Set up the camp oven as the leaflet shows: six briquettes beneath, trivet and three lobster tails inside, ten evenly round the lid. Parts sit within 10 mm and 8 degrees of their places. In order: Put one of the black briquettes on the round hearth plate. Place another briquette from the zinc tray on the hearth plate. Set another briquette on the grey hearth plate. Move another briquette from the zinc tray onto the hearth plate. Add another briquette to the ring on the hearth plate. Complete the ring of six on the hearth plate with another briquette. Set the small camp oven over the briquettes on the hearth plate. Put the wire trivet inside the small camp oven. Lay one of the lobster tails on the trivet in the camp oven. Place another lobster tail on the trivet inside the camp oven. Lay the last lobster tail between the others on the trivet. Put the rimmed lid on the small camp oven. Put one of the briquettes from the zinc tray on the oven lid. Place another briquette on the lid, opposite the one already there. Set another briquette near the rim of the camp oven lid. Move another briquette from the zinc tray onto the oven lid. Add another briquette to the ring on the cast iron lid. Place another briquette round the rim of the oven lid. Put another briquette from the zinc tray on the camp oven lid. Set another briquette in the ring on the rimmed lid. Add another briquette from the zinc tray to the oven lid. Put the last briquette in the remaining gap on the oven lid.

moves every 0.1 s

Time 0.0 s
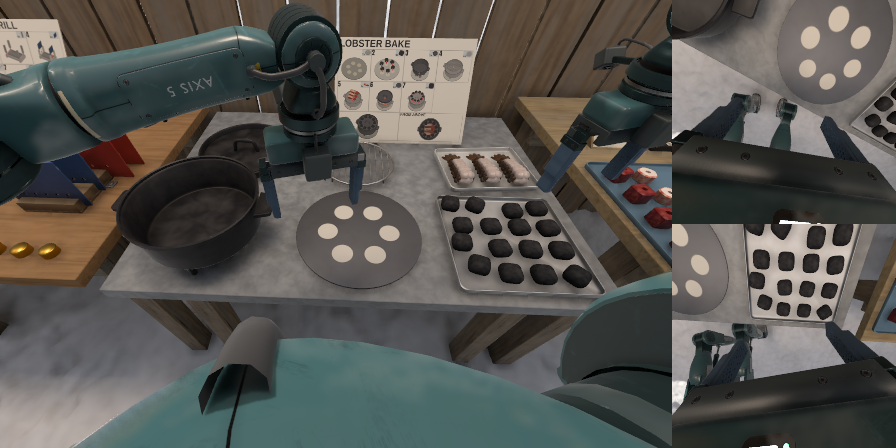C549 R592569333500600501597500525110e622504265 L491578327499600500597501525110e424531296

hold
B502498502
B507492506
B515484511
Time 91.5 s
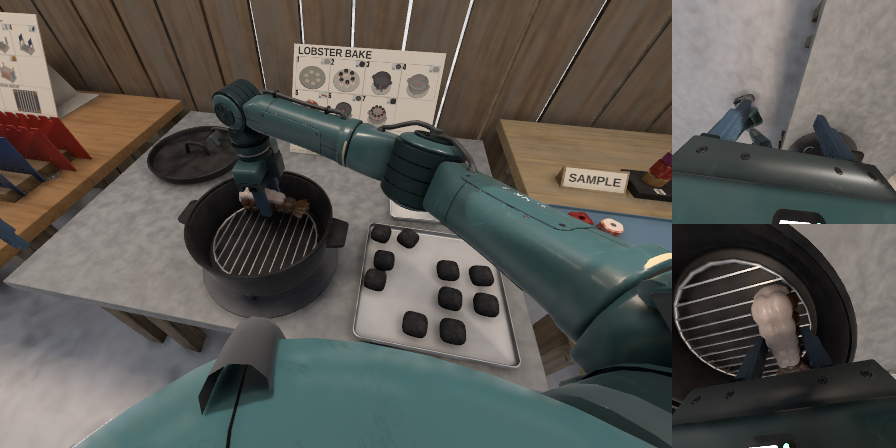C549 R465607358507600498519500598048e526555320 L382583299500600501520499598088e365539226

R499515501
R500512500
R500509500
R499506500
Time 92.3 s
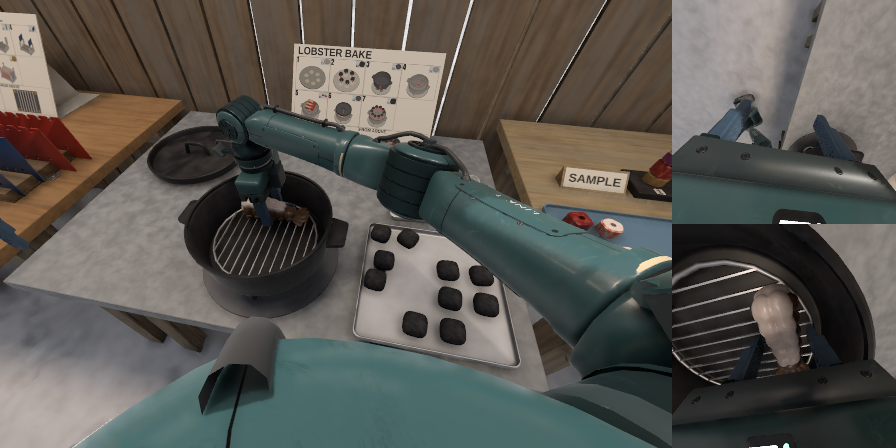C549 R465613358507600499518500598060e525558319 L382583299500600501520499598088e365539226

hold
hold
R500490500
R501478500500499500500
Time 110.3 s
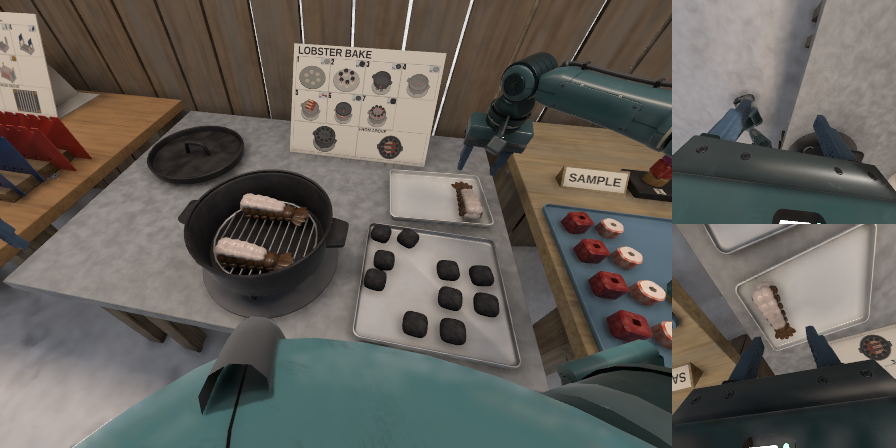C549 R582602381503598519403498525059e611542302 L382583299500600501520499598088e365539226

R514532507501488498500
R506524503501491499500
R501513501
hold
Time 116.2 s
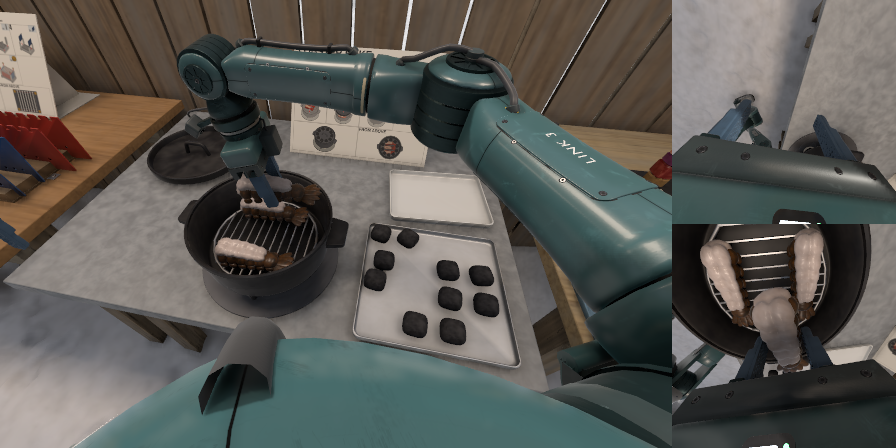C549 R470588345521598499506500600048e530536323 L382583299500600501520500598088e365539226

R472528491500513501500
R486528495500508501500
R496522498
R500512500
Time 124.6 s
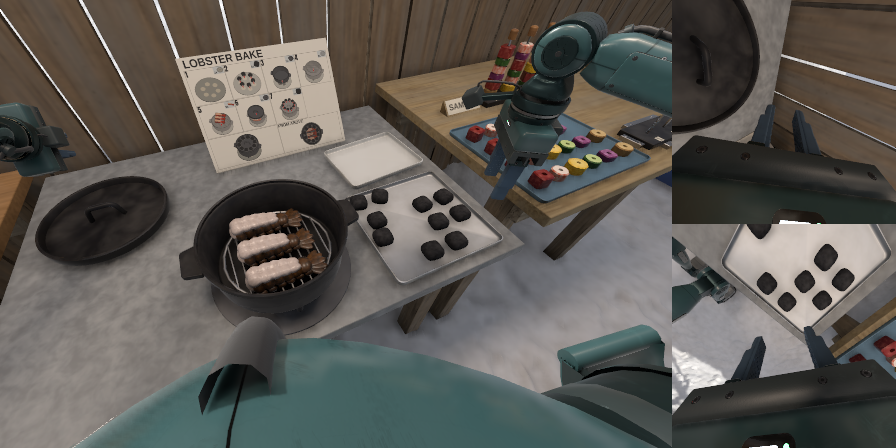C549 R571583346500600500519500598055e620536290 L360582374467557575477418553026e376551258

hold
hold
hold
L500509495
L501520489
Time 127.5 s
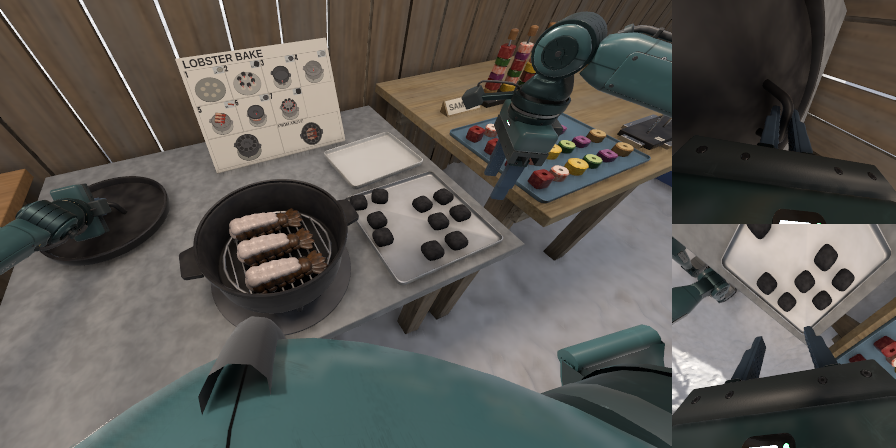C549 R571583346500600500519500598055e620536290 L355623372467557575477418552013e383568260

hold
hold
hold
L500492499
L501483499
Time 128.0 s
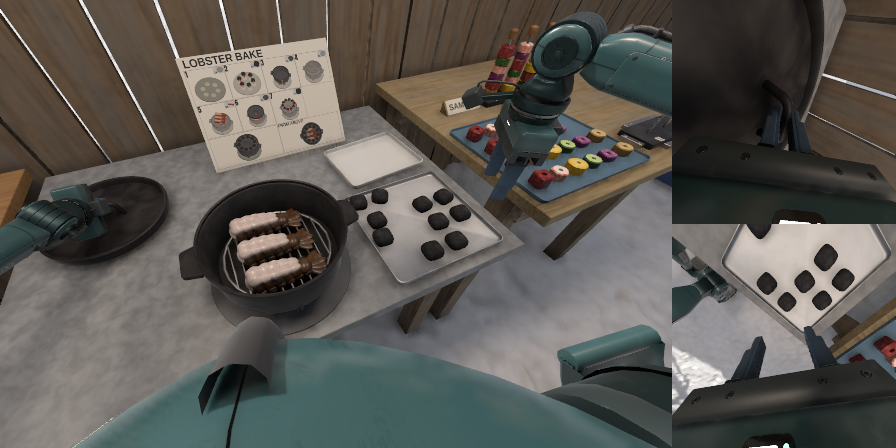C549 R571583346500600500519500598055e620536290 L355623371467558574478418553012e382567260

L503469499
L506453500
L512440499e485476490
L520432496
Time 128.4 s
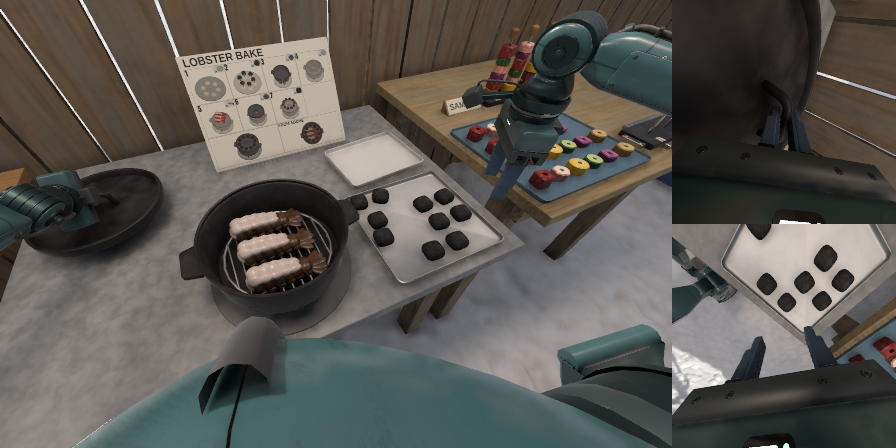C549 R571583346500600499519500598055e620536290 L358612370466559573476419554012e379562256

L529433493
L535439491
L542449489
L547455488
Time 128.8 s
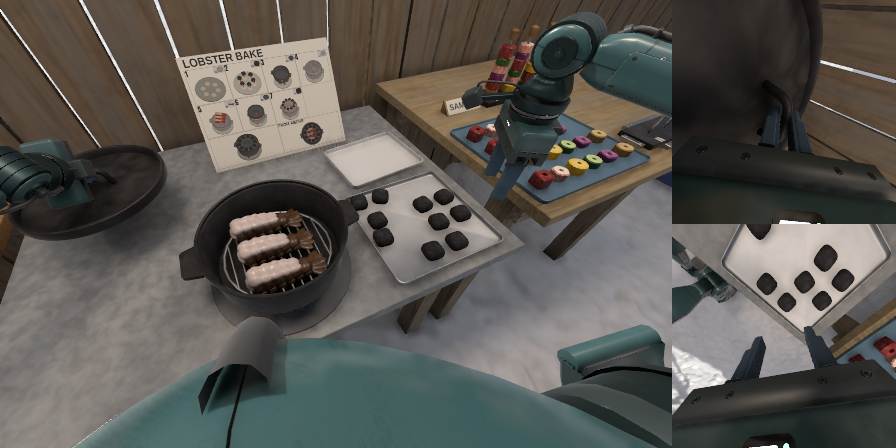C549 R571583346500600499519500598055e620536290 L371593365466559573476420554012e374555252

L551462486
L553467486503500501500
L554473485
L555477485
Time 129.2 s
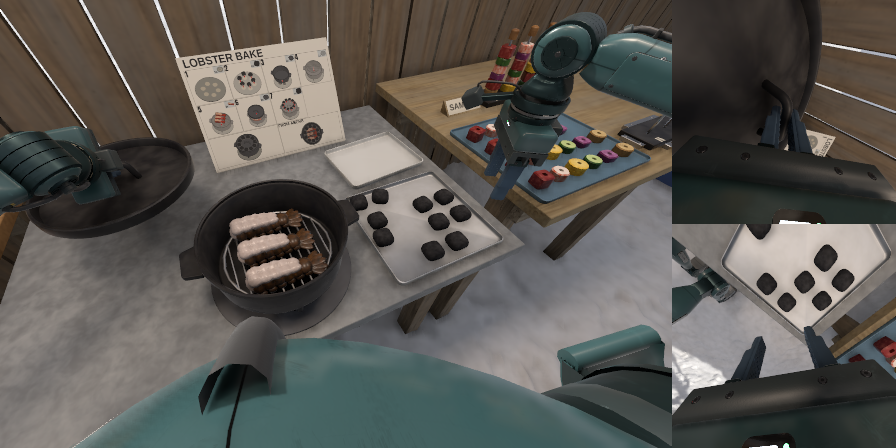C549 R571583346500600499519500598055e620536290 L392585359466559573476419554012e375555254

L556481484e508502515
L556484484e512503520
L556486484e514504522
L557486484e517504525
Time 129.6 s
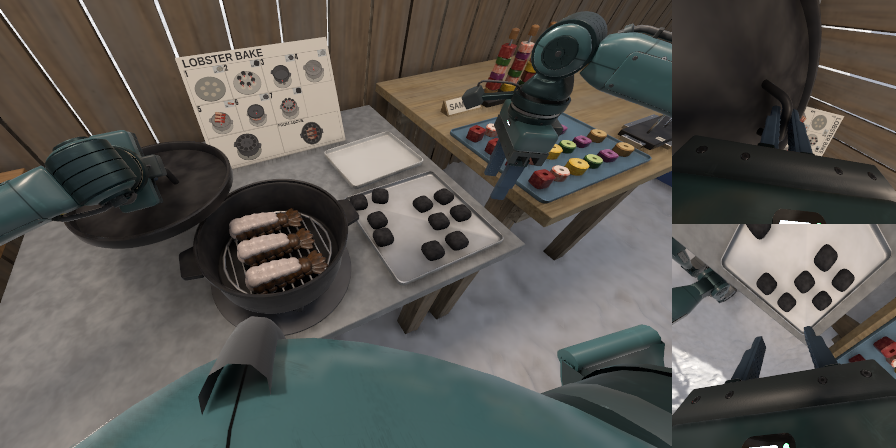C549 R571583346500600499519500598055e620536290 L415583352466559573476419554012e380557261

L557487484e522505528
L556488484e523499530
L556489484e526487534
L556489483502500500500e529476537
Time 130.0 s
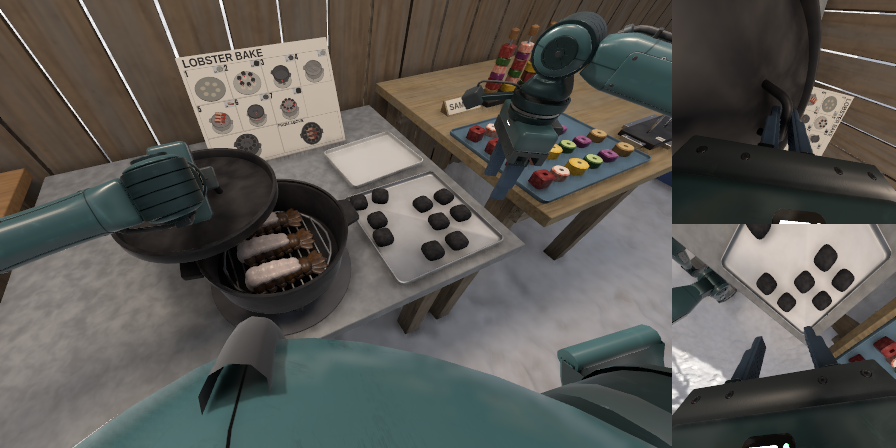C549 R571583346500600499519500598055e620536290 L438583345465559573476419554012e389557274

L555488483e533470537
L553490484e538470535
L546493486e535474528
L538495488e533476522
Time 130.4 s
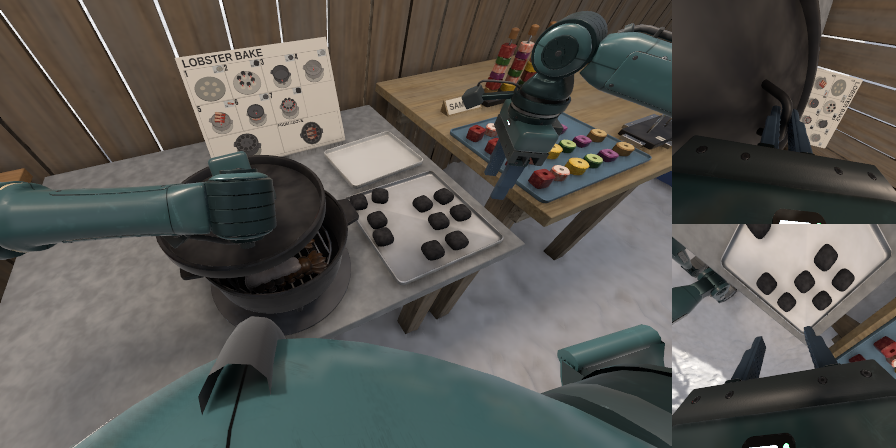C549 R571583346500600499519500598055e620536290 L459582339466558573476419553012e404547288

L527497490e524479515
L518499493e519482510
L508497497e510488505
L503494498e503495501
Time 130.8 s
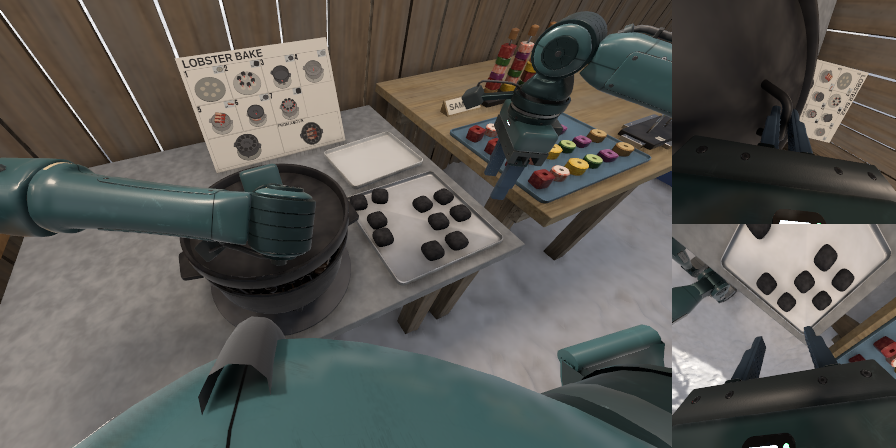C549 R571583346500600500519500598055e620536290 L467584337466558574476419553012e412540292

Re500498500 Le499499500
hold
hold
L503498499e504494502
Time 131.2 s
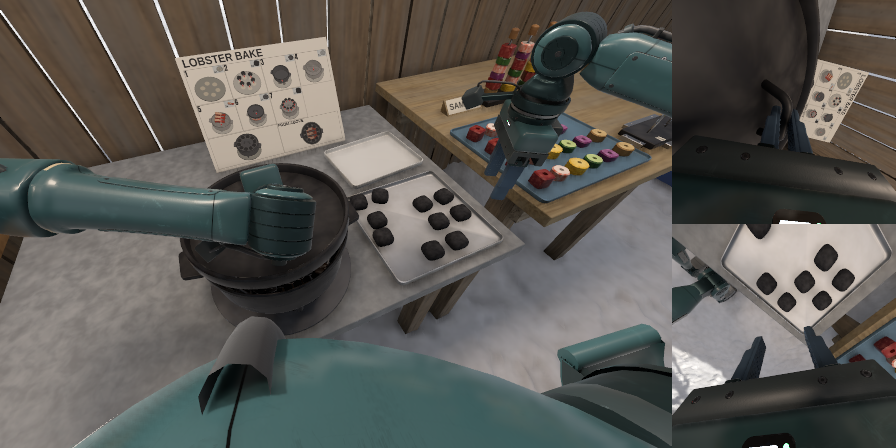C549 R571583346500600499519501598055e620536290 L467584337466558574476419553012e412541292

Re501503500 L504504497e506495502
L503507497e504495502
L501504498e505493502
Re500498500 L500504498e504495502
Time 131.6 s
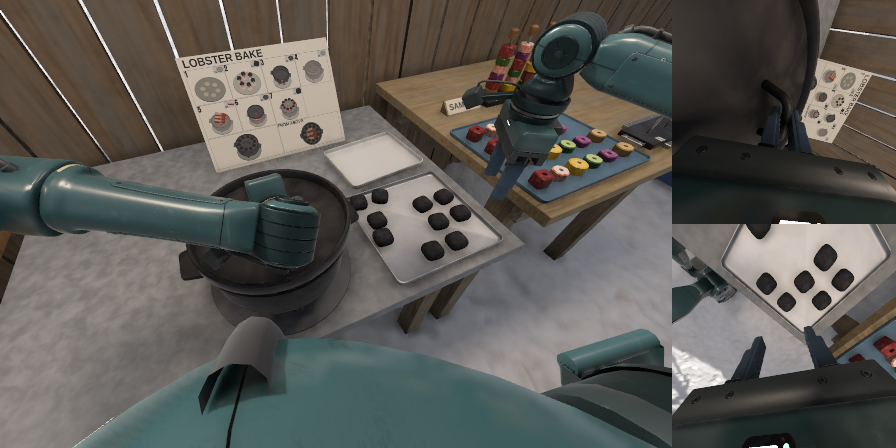C549 R571583346500600500519500598055e620537290 L468588337466558574476418553012e414539293

L501501498e504494502
L501498498e503492501
L501503499501500499512e502492501
Le503493501
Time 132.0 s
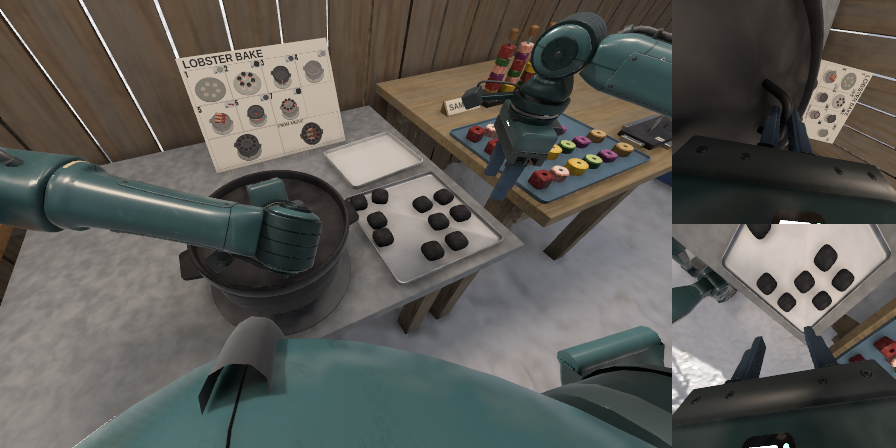C549 R571583346500600500519500598055e620537290 L468590338466557575476418551017e415537294

hold
hold
hold
hold
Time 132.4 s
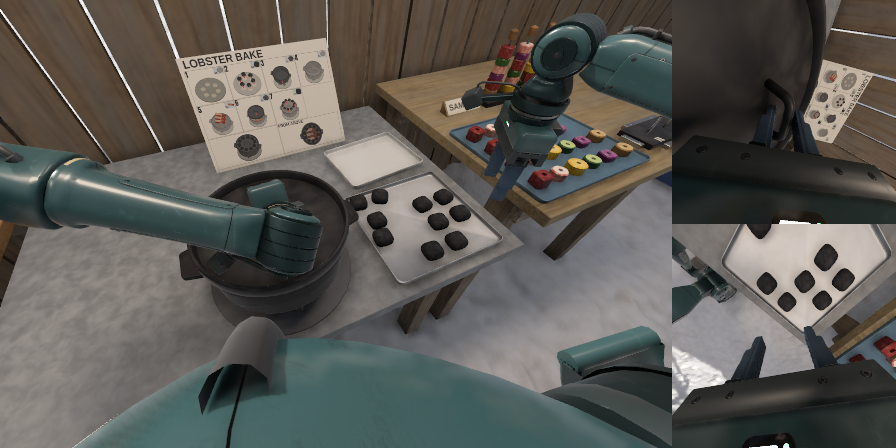C549 R571583346500600500519500598055e620537290 L468591337466557575476418551024e416536294

hold
hold
hold
R491500503500504500500 L503495493e503492501
R481500507500508500500 L506488486e509480502
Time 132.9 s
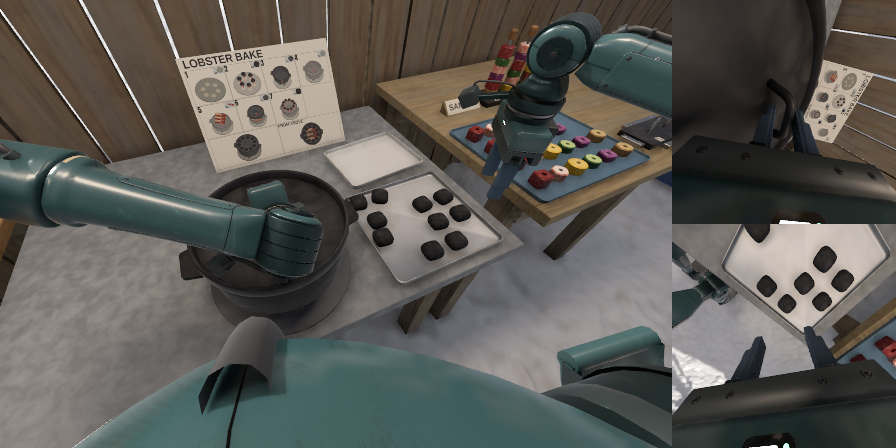C549 R568583347500600500523500597055e619537291 L469589335466557575476418552024e416535294

R471500512500513500500 L506476484499500501500e510465500
R465499514500516500500 L501469486498500500500e506456495
R461499515500517500500 L483472486494500498500e482459485
R459500516501518500500 L463480485490500495500e455471473
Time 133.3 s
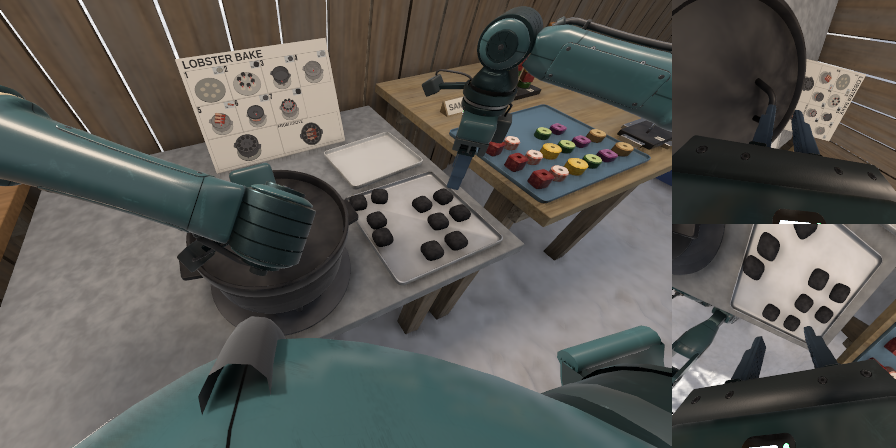C549 R553583353500600499544501590055e610536302 L465578329467562571474422556024e416519292

R458502516501518500500 L451491483487500494500e439487464
R459504516500518500500 L448498483486500494500
R462511515500518500500 L448502483486500494500
R465518514501518500500 L448502483486499493500
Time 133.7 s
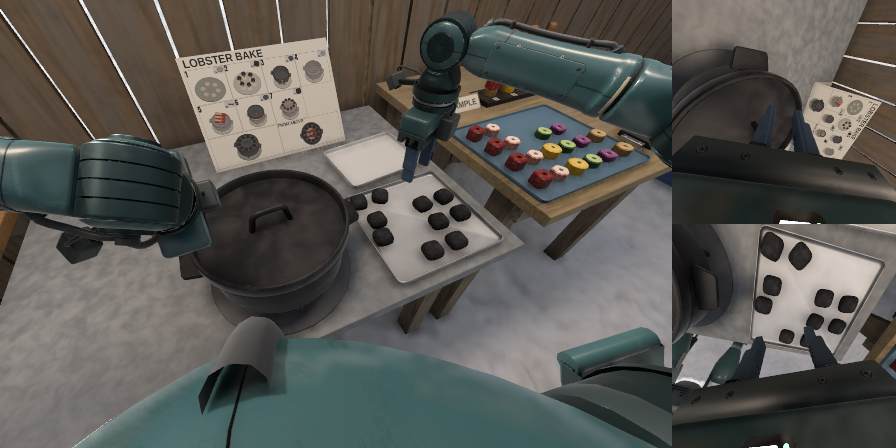C549 R537586360500600499566500575055e597537314 L444577321474578557468437571024e390516275

R469527512501519500500e474507516 L447502482485499493500
R475533510500519500500 L447502481484500493500
R482538507500518500500 L447502481484500493500
R487540505501517500500 L448501482485500494500
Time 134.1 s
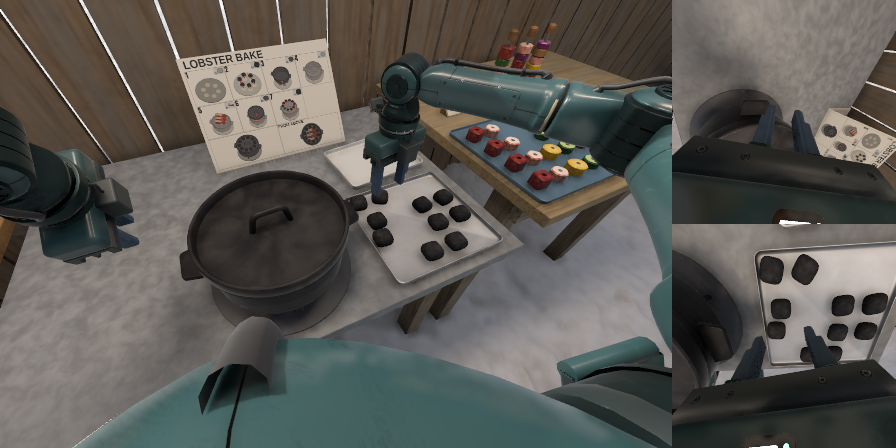C549 R527601364500600499584500554055e587542319 L421579313483591538462459583024e373521250

R492541503501516500500 L448501482485500494500
R495539502501514501500 L448502482485500494500
R497531501500508501500 L448502482485500494500
R499522501 L449501482486500494500
